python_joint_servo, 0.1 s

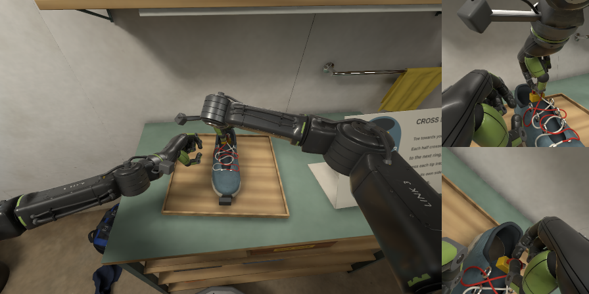R joints 83 9 -87 80 41 -87 69, 589 -1 139, 7 -18 -98, 100 -1 7, 0, tips 18 37 106, 19 54 109, 7 45 63, -10 42 56, -22 42 51. L joints 52 54 -74 120 -4 -32 110, 506 72 146, 35 -67 -65, -89 -1 -46, 2, tips 18 -35 107, 18 -60 108, 6 -44 74, -10 -40 66, -21 -39 59. Torso joints 382. Base. Camera 103 3 574, 71 1 -71, 2 -100 0
right.servo_j([1.449, 0.160, -1.511, 1.401, 0.709, -1.512, 1.212])
right.gripper.move(0.000)
right.move_thumb(0.018, 0.037, 0.106)
right.move_index(0.019, 0.054, 0.109)
right.move_middle(0.007, 0.045, 0.063)
right.move_ring(-0.010, 0.042, 0.056)
right.move_little(-0.022, 0.042, 0.051)
left.servo_j([0.901, 0.944, -1.287, 2.092, -0.066, -0.550, 1.915])
left.gripper.move(0.002)
left.move_thumb(0.018, -0.035, 0.107)
left.move_index(0.018, -0.060, 0.108)
left.move_middle(0.006, -0.044, 0.074)
left.move_ring(-0.010, -0.040, 0.066)
left.move_little(-0.021, -0.039, 0.059)
torso.move(0.382)
base.move(0.000, 0.000, 0.000)

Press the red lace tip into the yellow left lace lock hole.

right.servo_j([1.439, 0.162, -1.517, 1.401, 0.705, -1.505, 1.215])
right.move_thumb(0.021, 0.059, 0.092)
right.move_index(0.024, 0.033, 0.093)
right.move_ring(-0.011, 0.042, 0.056)
right.move_little(-0.021, 0.041, 0.051)
left.servo_j([0.903, 0.944, -1.288, 2.091, -0.064, -0.549, 1.914])
left.gripper.move(0.003)
left.move_index(0.018, -0.061, 0.108)
left.move_little(-0.021, -0.039, 0.060)
